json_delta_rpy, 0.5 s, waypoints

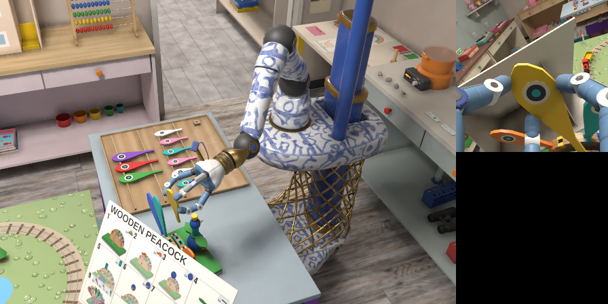R 619 438 257, 92 35 -20, 4 -56 -83, 49, tips 0 -32 147, 30 18 147, -27 16 146. Base. Camera 835 1339 1140, -29 -73 -62, -94 35 2

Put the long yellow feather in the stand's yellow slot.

{"arm": {"position": {"x": 1.4, "y": 72.0, "z": -32.7}, "rotation": {"roll": -9.4, "pitch": -15.5, "yaw": -4.4}, "grip": 0.24, "thumb": {"thumb_x": 0.0, "thumb_y": 4.7, "thumb_z": -1.2}, "index": {"index_x": -8.6, "index_y": -6.2, "index_z": -2.5}, "middle": {"middle_x": 4.5, "middle_y": 0.1, "middle_z": -1.0}}, "base": {"forward": 0.0, "left": -0.7, "turn_left": 0.0}}
